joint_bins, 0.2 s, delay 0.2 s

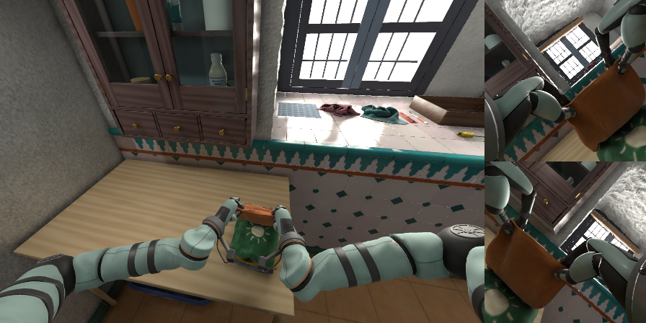R joints 71 37 -98 119 13 -107 149, 473 -22 984, 68 19 -71, 71 8 70, 3, tips 13 28 105, 18 43 106, 3 44 108. L joints 32 48 -57 123 -13 -61 103, 481 92 985, 65 -28 -71, -69 16 -70, 2, tips 14 -28 105, 18 -44 106, 3 -43 106. Torso joints 313. Base. Head 10 33. Camera 113 16 1457, 79 14 -59, 17 -98 -1

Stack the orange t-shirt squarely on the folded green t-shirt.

120 124 125 126 119 123 130 0 128 128 128 128 128 128 128 128 128 119 126 126 127 110 131 134 0 128 128 128 128 128 128 128 128 128 128 128 128 128 128 128
